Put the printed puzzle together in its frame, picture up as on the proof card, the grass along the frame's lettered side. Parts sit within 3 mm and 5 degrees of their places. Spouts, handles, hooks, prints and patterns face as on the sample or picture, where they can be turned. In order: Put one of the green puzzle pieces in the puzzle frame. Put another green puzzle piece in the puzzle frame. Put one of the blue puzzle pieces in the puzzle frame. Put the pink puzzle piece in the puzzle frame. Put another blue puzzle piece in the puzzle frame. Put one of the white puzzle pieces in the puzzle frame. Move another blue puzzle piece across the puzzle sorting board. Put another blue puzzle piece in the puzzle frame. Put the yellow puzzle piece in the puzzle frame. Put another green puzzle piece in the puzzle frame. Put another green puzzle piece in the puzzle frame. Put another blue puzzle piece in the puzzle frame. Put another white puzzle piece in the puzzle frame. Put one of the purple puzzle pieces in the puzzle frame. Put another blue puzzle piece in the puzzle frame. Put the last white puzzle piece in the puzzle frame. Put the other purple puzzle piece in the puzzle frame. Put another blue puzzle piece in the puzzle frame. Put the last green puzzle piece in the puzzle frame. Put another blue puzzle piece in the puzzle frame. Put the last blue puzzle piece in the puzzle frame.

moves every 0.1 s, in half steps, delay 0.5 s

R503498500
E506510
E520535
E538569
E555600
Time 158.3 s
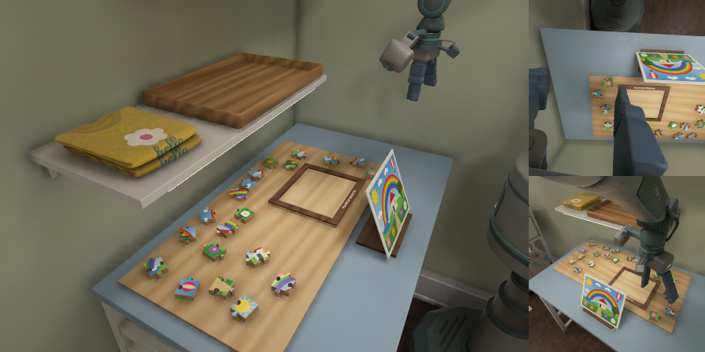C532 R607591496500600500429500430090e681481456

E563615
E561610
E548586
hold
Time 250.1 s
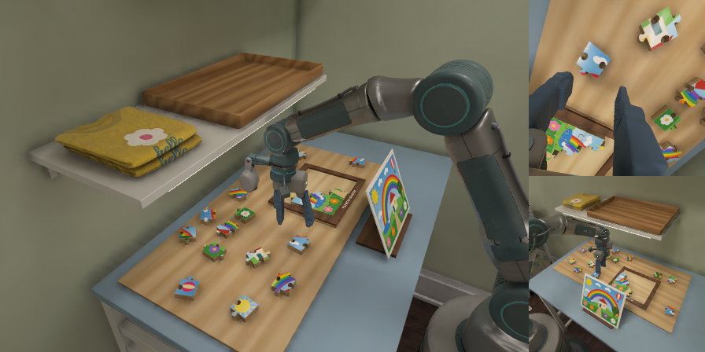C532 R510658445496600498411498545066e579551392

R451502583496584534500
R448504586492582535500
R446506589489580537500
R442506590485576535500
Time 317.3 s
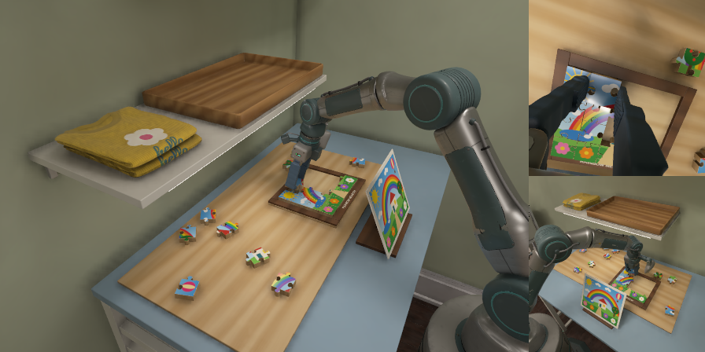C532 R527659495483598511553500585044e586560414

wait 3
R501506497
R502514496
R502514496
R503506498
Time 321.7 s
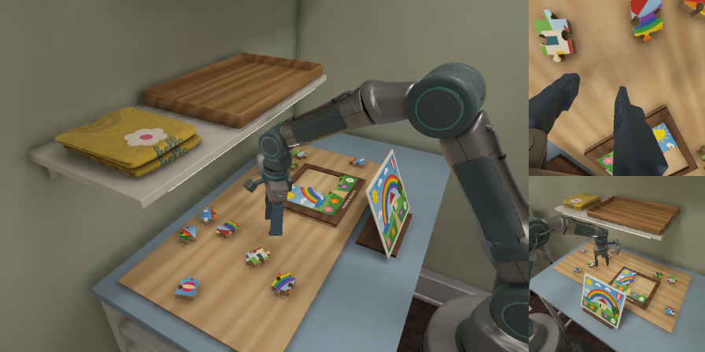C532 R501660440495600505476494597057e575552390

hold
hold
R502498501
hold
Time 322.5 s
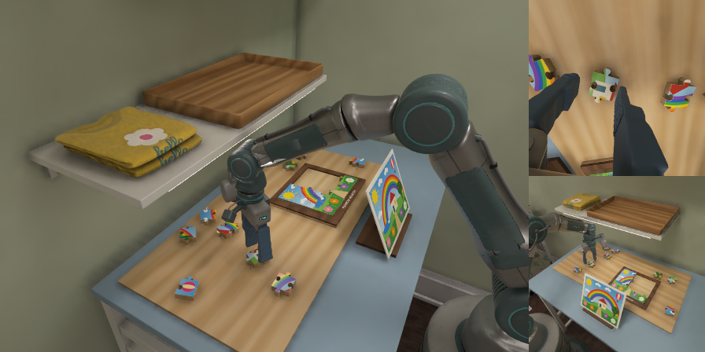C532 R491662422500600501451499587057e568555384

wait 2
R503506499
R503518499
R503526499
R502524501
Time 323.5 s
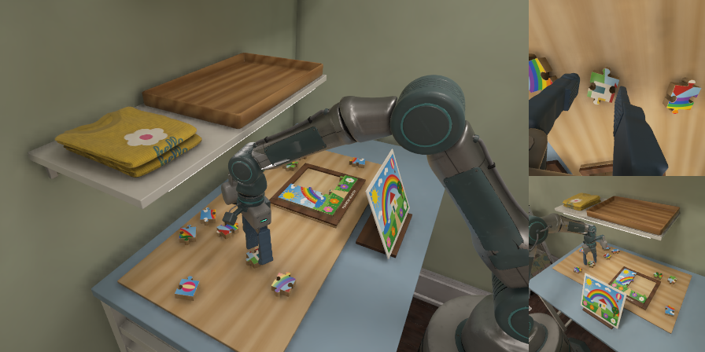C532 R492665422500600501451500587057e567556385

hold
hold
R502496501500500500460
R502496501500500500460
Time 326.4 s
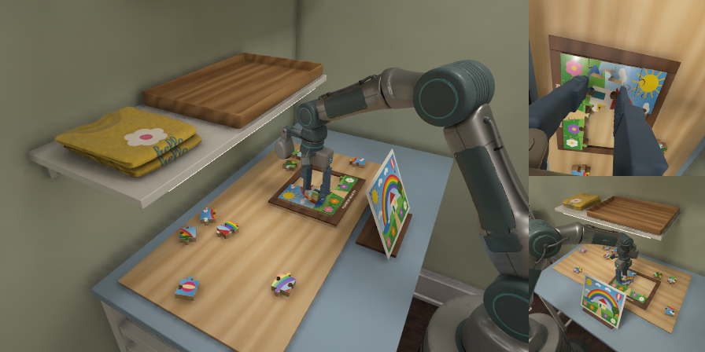C532 R538658483499600500418499557044e588556410

R499498498
hold
R501498497
hold
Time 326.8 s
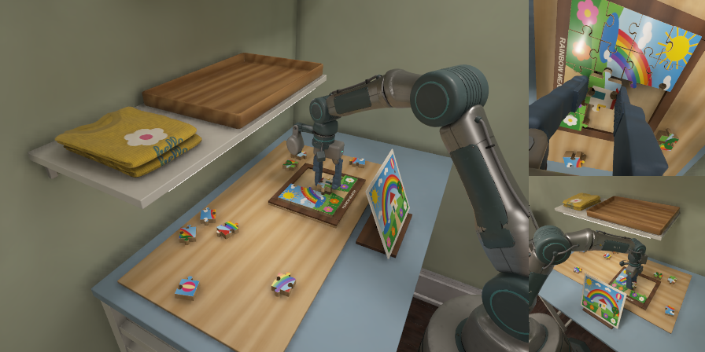C532 R545660491500600500414500551044e590559415

R500502496
R500508496
hold
R499500498
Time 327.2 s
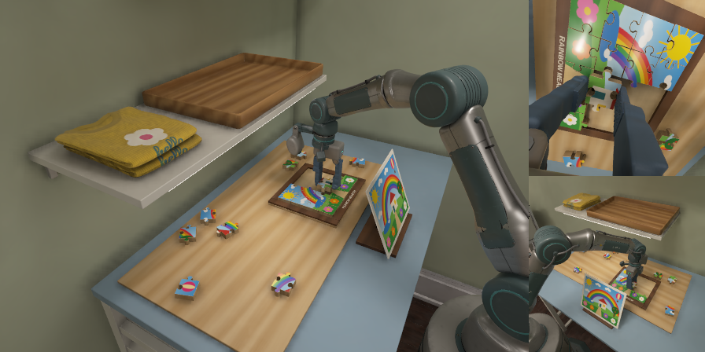C532 R545660491500600500414500551044e590559415

hold
hold
hold
hold
hold
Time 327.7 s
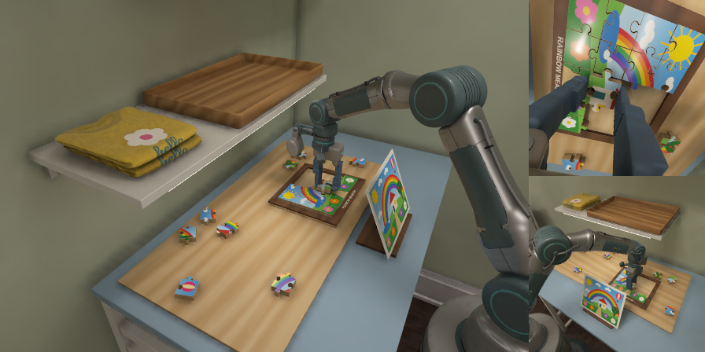C532 R545662491500600500414500551044e589559415

R500498496
hold
R500496496
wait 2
R502500499
R502502499
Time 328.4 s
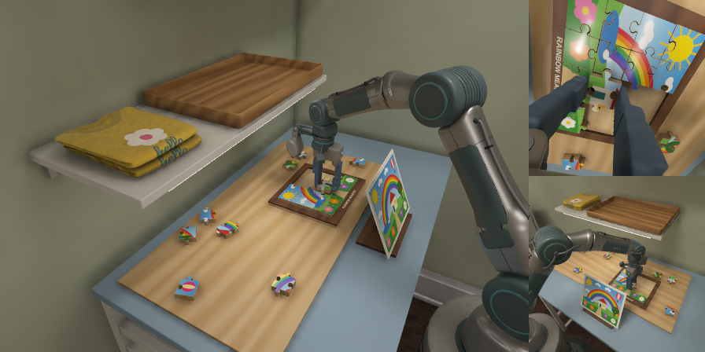C532 R545662491500600500414500551044e589559415

R502504499
hold
R502500499
hold
R499498498
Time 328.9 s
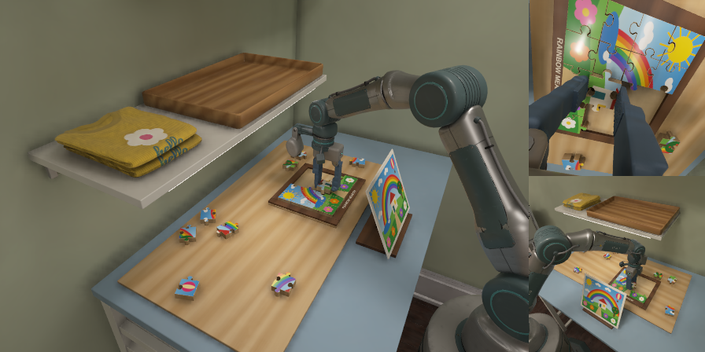C532 R545662491500600500414500551044e589559415

hold
R498498497
hold
R501498495
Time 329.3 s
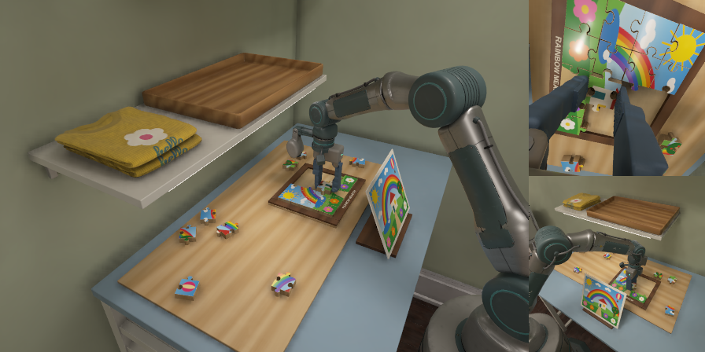C532 R545663491500600500414500551044e589560415

R502498496
hold
R503498501
R500500500
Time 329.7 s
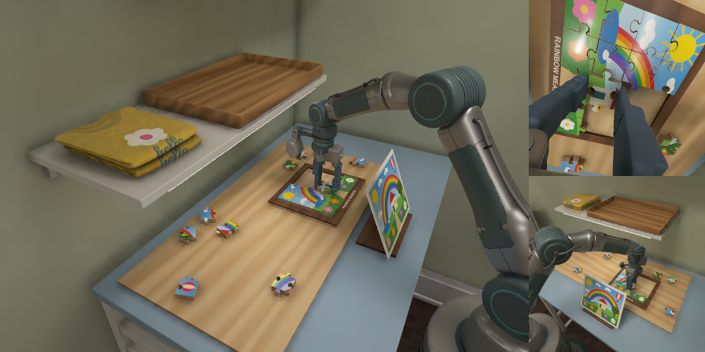C532 R545663491500600500414500551044e589560415

R499504498
hold
hold
hold
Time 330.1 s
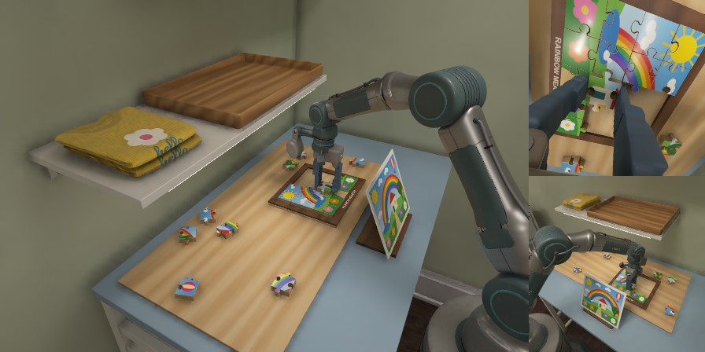C532 R545663491500600500414500551044e589560415

R501498497500502500513
hold
hold
R499496498
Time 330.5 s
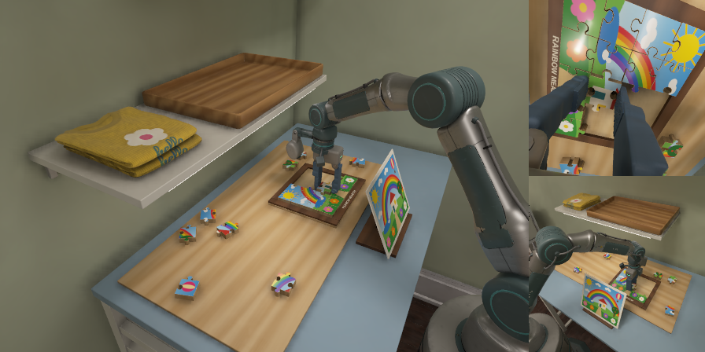C532 R545664491500600500414500551044e589560416

R499494498
R499484498500498500500
R499476494502496499500
R491476473506480499500
R482482446510460497500
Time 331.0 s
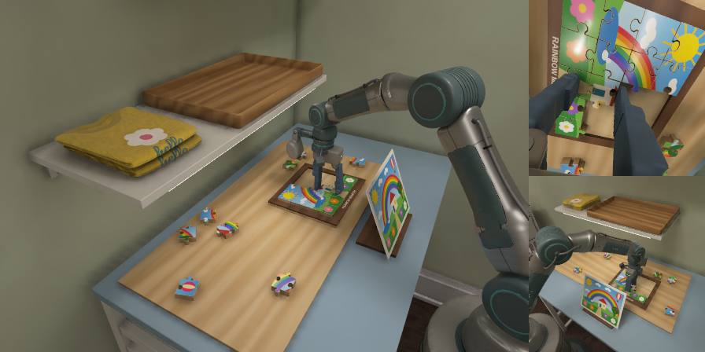C532 R545664491500600500414500552057e589560416

R463490425513438491500
R447494414515424483500
R434500413514418475500
R429502416512418470500
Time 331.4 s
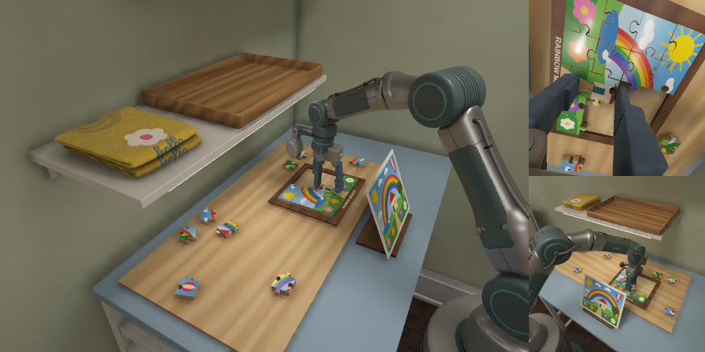C532 R544661490500600501413500550057e589558413

R427506420507420466500
R423508422503422464500
R421508425499422461500
R420508425497422460500
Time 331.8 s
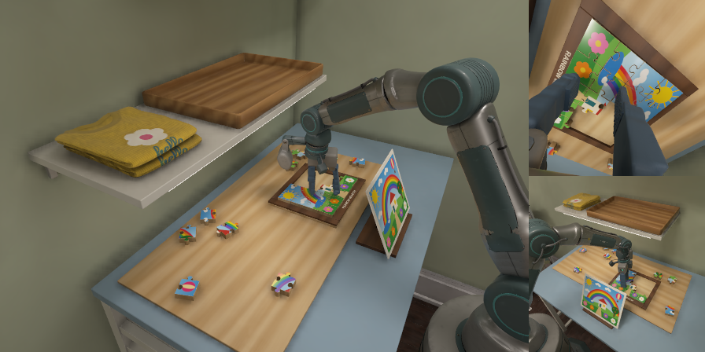C532 R536660475506599512400506506057e585552401

R418508426492424457500
R414508428487426456500
R410506427485428456500
R408504426480430456500
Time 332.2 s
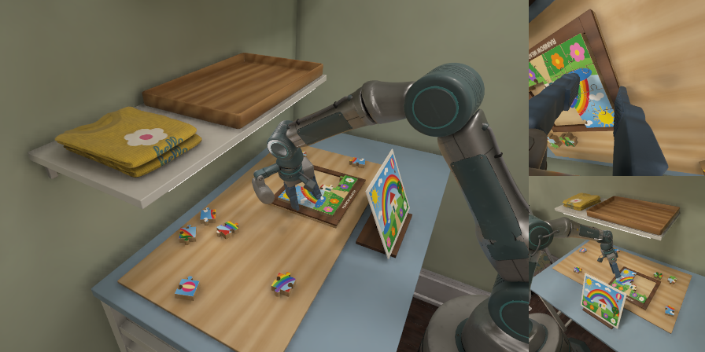C532 R518661457522594526423533446057e572555392

R405500424476430458500
R404498424471432460500
R404494425468434466500
R406490427467438469500
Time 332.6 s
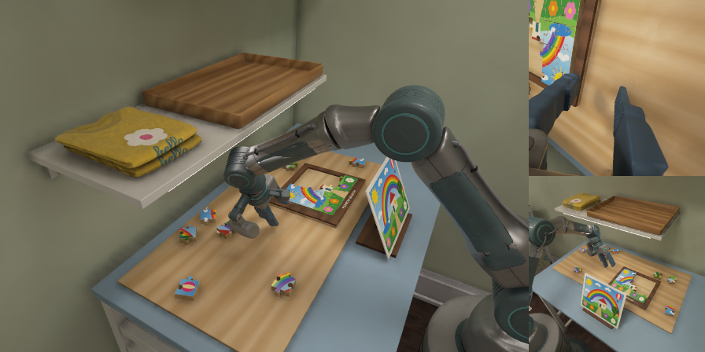C532 R502663443533588533468544416057e556565386

R413486433467444478500
R425484442469454487500
R449482460477470497500
R468486476483484503500
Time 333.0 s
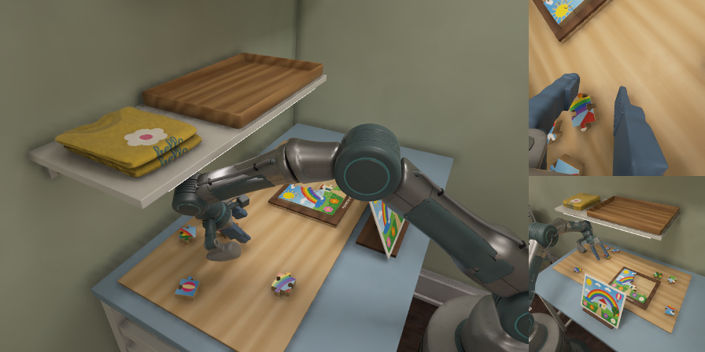C532 R481663427541583537525529407057e540582378

R486490492491494505500
hold
R504496501499500502500
R506496500500500500500
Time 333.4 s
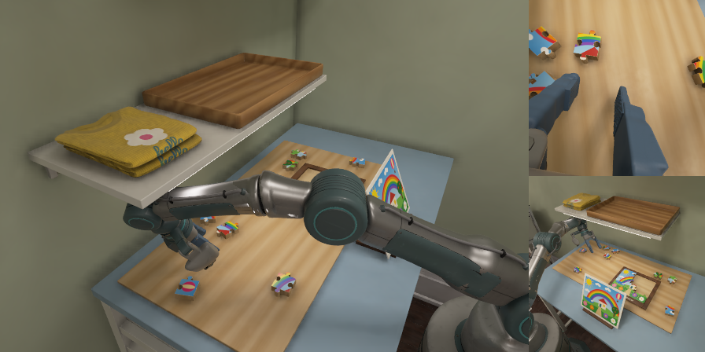C532 R462661413540586533562502421057e530599374

hold
B500499500
B502491500
B506477500
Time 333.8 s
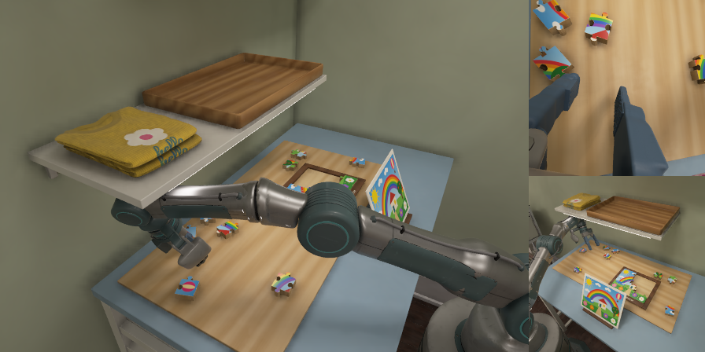C532 R460660412537588530564500423057e530601374

B510462500
B512451500
R504498501 B513446500
B512448501
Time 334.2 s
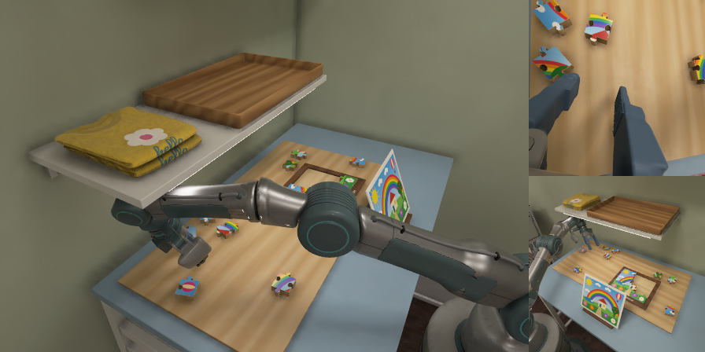C532 R460660412537588530564500423057e530601375

B511456500
B507470500
B503487500
hold
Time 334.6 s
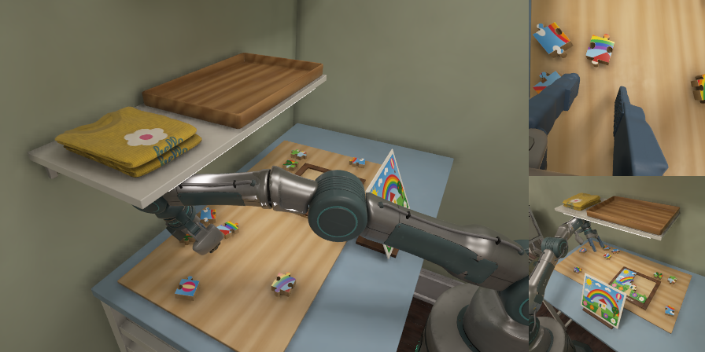C532 R471660430537588530564500423057e540601392

hold
hold
hold
hold
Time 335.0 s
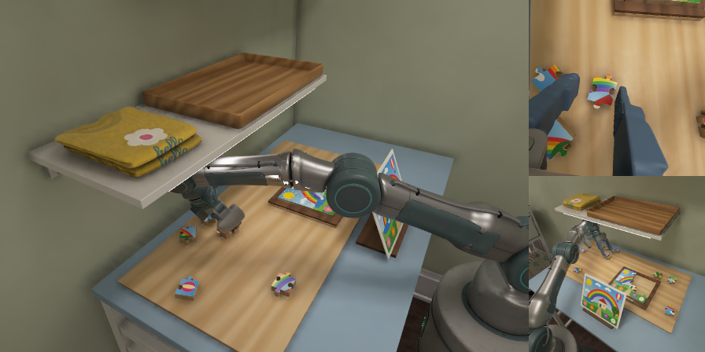C532 R478660441537588530564499423057e547601403

hold
R507508501
R509518502
R509524502
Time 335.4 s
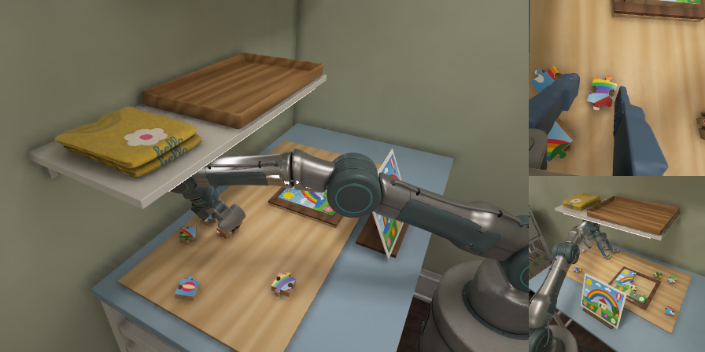C532 R477660440537588530564500423057e547601403

R504524501
R503520500
R503512500
hold
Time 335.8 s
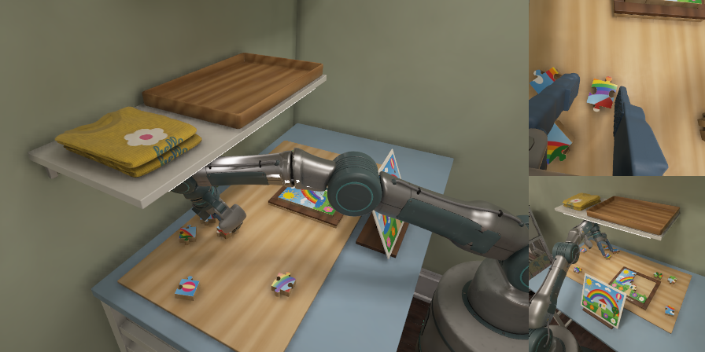C532 R478662441537588531564500423057e547600403

hold
R506498500
hold
hold
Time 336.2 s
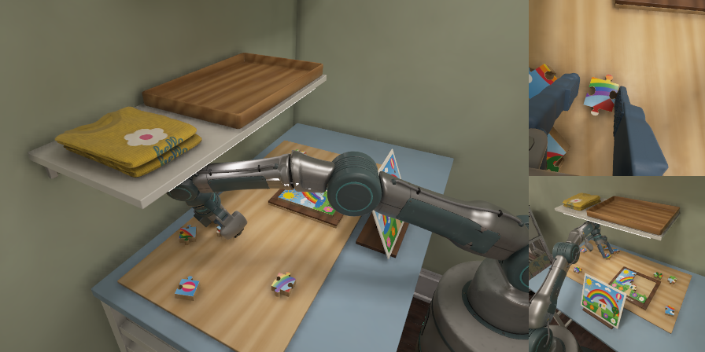C532 R478666441537588531564500423057e547601403

R503496500
hold
R503496500500500500460
R503498500500500500460
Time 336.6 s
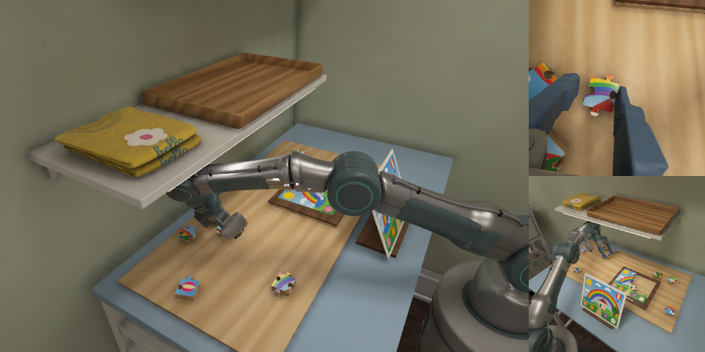C532 R478667441537588531564500423057e547601403

R504498498499500502460
R506498500499500502460
R506496500502500501490
R503496500502500501490
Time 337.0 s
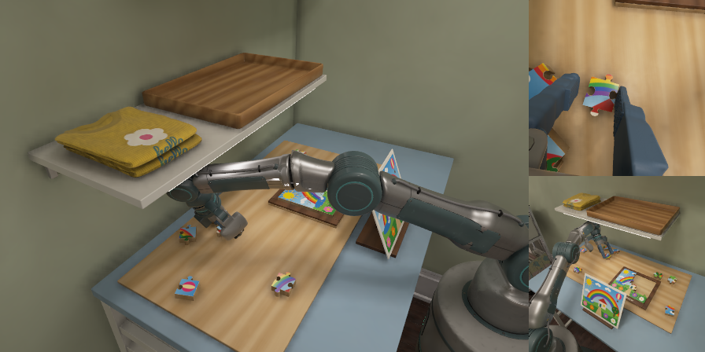C532 R478666441537588530564500423057e547601403

R503492500500500500490
R504484501
R504474501
R504462498
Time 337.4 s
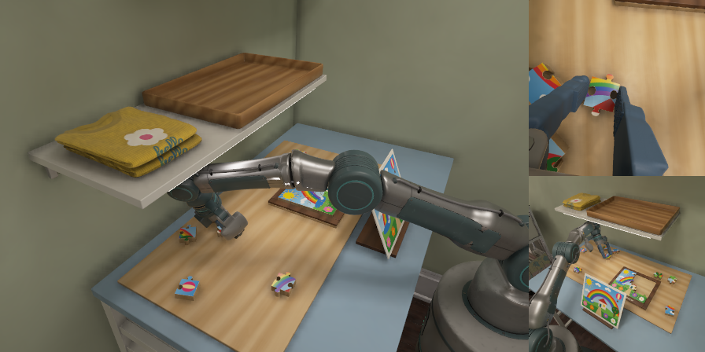C532 R478667441537588531564500423044e547600403

R509470495506504502500
R520488488516514503500
R534502487524526509500
R543506492530540520500
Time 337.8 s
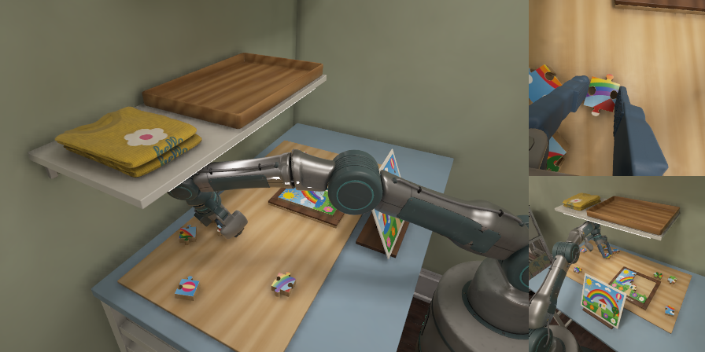C532 R478664441537588530564500423044e547600403

R548502501532550529500
R550500507530556536500
R550498515527562541500
R550494518526564544500
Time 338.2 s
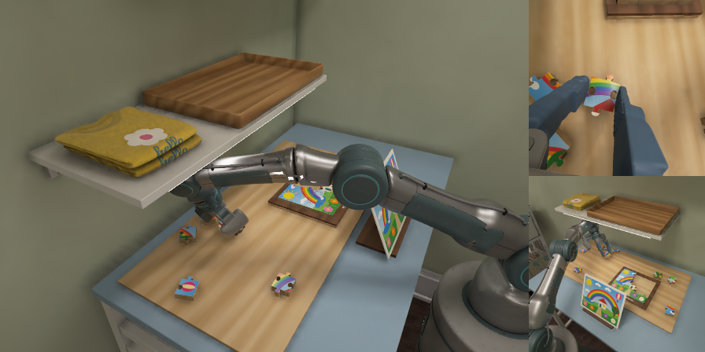C532 R481661439538586535556509418044e550593400

R548492523521568546500
R547492525520570548500
R548490529516572549500
R547486531512574551500
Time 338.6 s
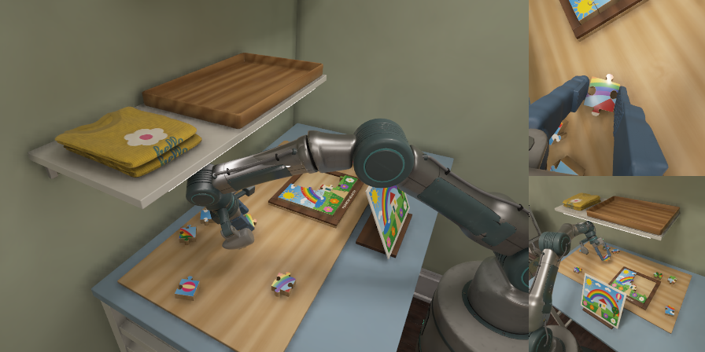C532 R492662441531586541508540409044e559577399

R545484537508576552500
R546486538505576551500
R544486538501578549500
R542484541499578549500
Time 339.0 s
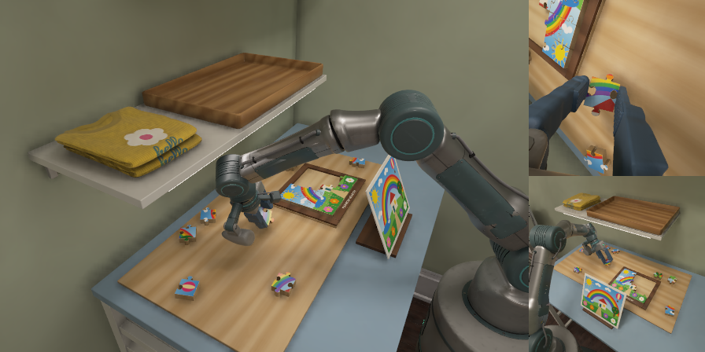C532 R501661446521589540450545426044e570564401

R541484543494578546500
R542484545492580546500
R542484546488580545500
R540484547485580545500
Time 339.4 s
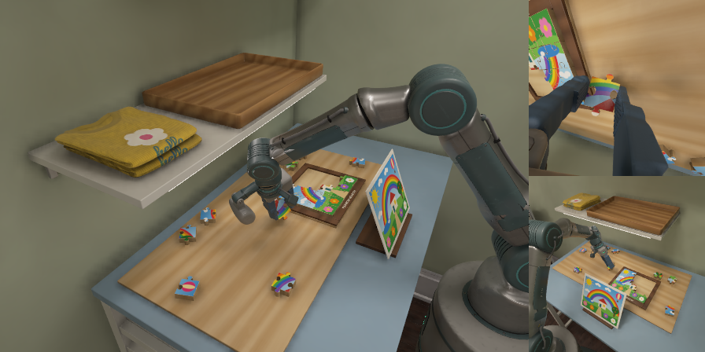C532 R509659453509593535410523462044e583554404

R539484549482580542500
R539486552481580539500
R540488553480578537500
R538490551477578536500
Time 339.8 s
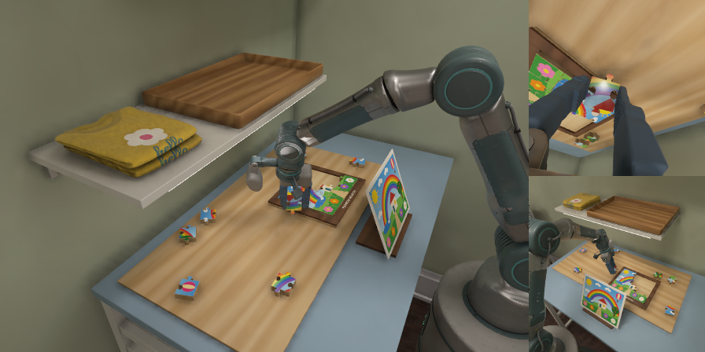C532 R517657463495596528402490518044e595548408

R538492553475578535500
R538496554474578533500
R539498556474578534500
R538500557473578531500
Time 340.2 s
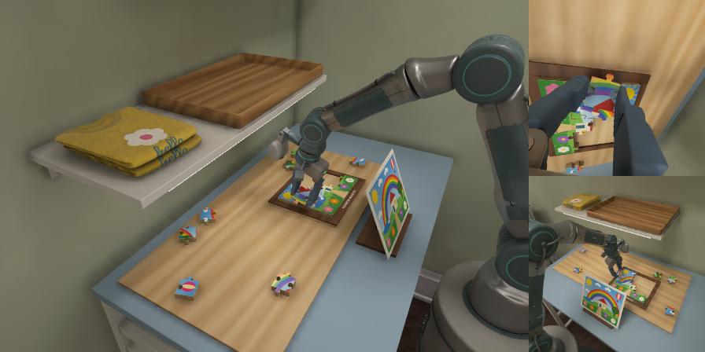C532 R526654475479596521440471575044e605544412

R539506557474578530500
R535512558478576528500
R530516550485562522500
R521516538494542514500
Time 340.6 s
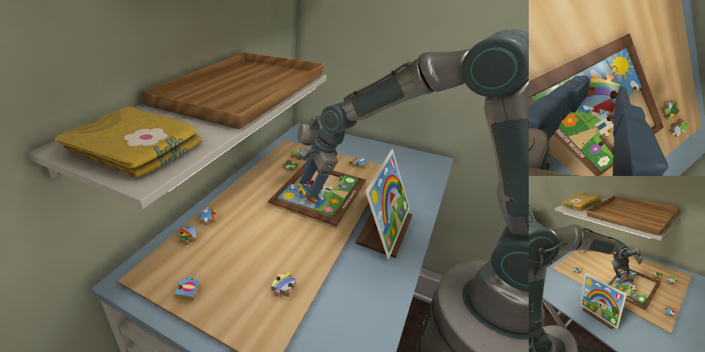C532 R534654486466592518498480598044e611543416

R510512522499522507500
R504504507501508502500
hold
hold
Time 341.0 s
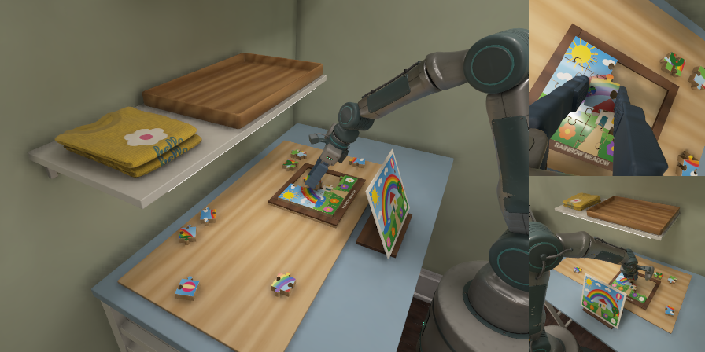C532 R540657498459588523547499588044e614544421

R501498497500500500500
R501502497
R500508496
R500508496
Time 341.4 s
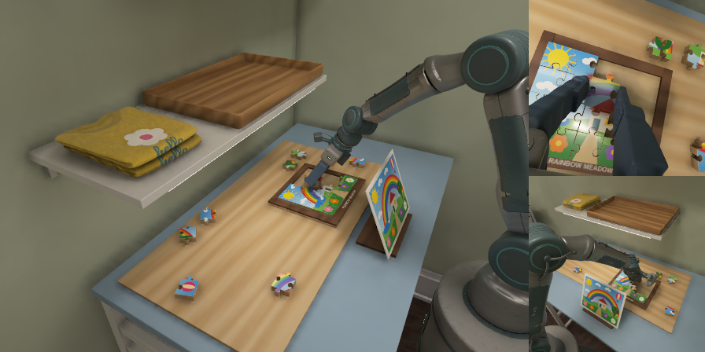C532 R541658500459588526552499585044e614545422

R499504498
hold
hold
hold
hold
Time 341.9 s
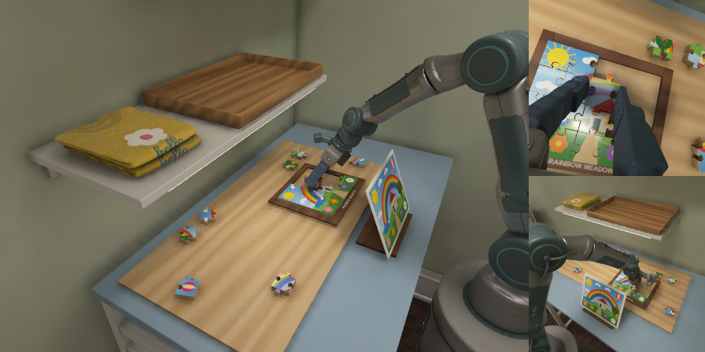C532 R541660499459588526552500585044e613545422

hold
R503498498
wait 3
R500500500
R500502500
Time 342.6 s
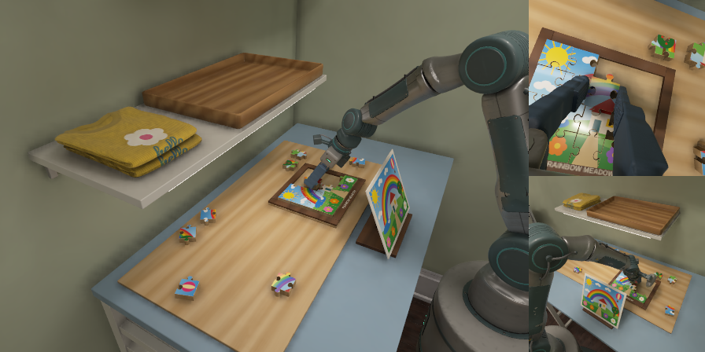C532 R541660499459588526552499585044e613545423

R500502500
R502502499
hold
R499498498
R501498497500498500500
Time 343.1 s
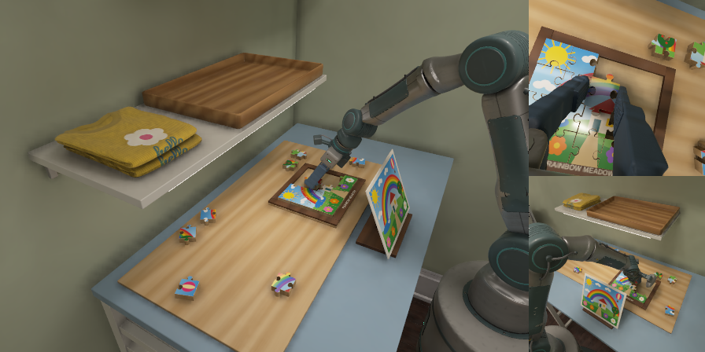C532 R541660499459588526552499585044e613545423

hold
hold
R503498498
R503498501
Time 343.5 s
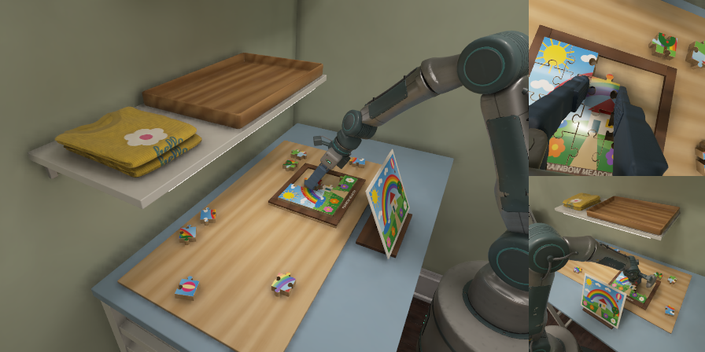C532 R541661500459588526552499585044e613545423

hold
R498498501
hold
R501502497
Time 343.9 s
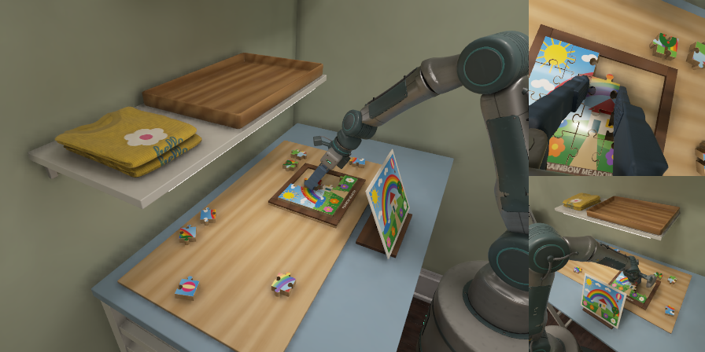C532 R541661499459588525552500586044e613545423

R502504496
hold
hold
hold
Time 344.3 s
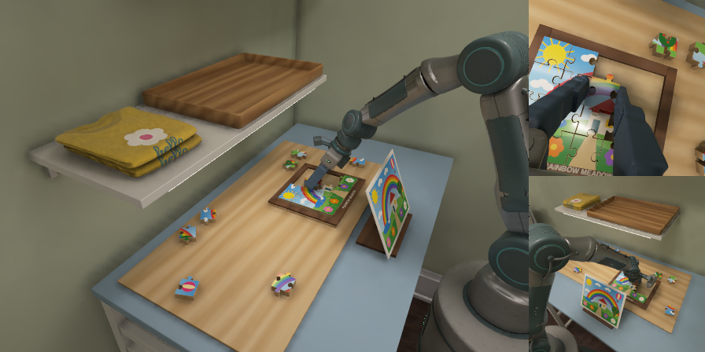C532 R541661500459588525552500586044e612546424

R501498497501500502513
hold
hold
hold
R502490499
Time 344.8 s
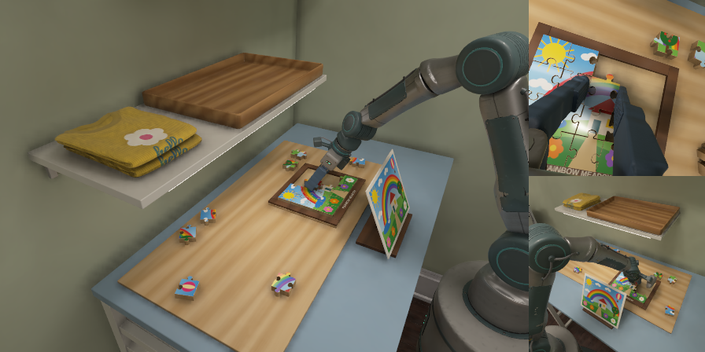C532 R541662499459588525552500586044e612546424

R503478501
R491468496502492496500
R465466484508478490500
R429470469520460482500
